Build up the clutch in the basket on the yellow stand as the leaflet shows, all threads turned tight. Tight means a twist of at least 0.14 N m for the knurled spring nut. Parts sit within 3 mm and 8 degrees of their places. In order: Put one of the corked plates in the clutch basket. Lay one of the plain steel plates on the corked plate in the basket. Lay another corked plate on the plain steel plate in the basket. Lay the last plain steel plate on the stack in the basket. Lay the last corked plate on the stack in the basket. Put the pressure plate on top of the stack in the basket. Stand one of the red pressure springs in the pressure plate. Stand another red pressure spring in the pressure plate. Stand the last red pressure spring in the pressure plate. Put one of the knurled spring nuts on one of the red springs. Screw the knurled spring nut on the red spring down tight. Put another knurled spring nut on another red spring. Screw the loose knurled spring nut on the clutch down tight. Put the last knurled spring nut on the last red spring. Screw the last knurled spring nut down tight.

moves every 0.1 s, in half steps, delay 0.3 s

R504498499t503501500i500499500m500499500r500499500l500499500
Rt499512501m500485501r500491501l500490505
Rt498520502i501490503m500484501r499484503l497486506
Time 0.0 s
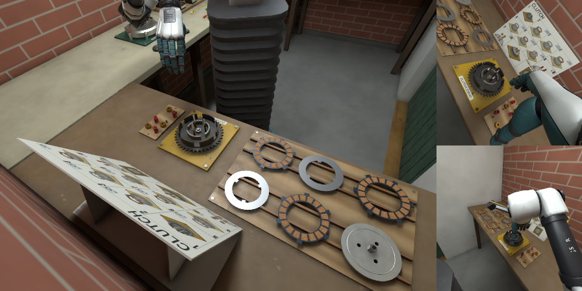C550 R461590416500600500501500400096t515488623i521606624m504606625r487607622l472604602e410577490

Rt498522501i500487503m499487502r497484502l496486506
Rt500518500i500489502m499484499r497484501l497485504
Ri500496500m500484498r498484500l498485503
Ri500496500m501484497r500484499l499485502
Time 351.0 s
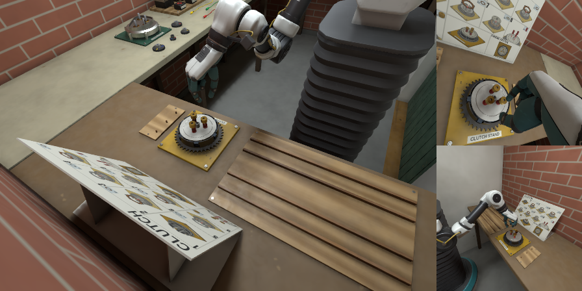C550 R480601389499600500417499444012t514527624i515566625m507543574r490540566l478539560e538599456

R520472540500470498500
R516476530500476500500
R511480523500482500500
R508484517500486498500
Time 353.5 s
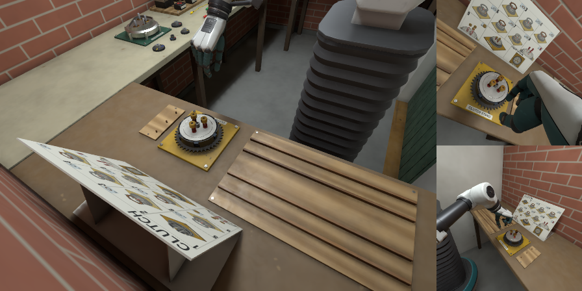C550 R485592402500600500442500419012t514527624i515566625m507543574r490540566l478539560e512562501

done
